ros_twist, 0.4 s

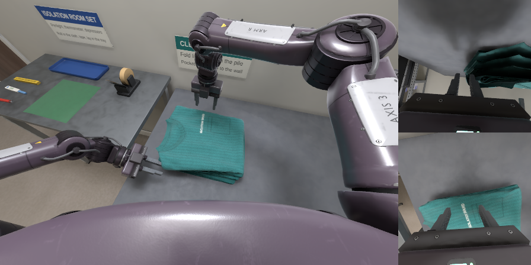R 560 -28 146, 0 0 -100, -32 -95 0, 66. L 300 148 73, -14 -85 -51, 99 -16 0, 22. Base. Head 0 57. Camera 125 2 601, 54 0 -84, 0 -100 0

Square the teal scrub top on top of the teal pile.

right_twist: {linear: {x: 0.000, y: 0.000, z: 0.000}, angular: {x: 0.00, y: 0.00, z: 0.00}}
right_gripper: {position: 0.066}
left_twist: {linear: {x: -0.001, y: -0.003, z: -0.001}, angular: {x: 0.00, y: 0.00, z: 0.00}}
left_gripper: {position: 0.022}
cmd_vel: {linear: {x: 0.000, y: 0.000}, angular: {z: 0.000}}
head: {pan: 0.00, tilt: 0.00}
